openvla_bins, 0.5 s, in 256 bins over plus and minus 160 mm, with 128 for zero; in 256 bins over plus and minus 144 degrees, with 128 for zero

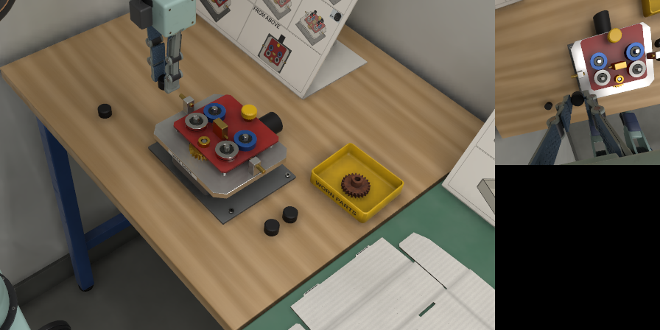R -140 -153 1155, -7 64 76, 65 61 -46, 25. Base. Camera 939, 6 -65 -75

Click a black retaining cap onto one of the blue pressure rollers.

188 150 141 128 128 128 26 128 128 128
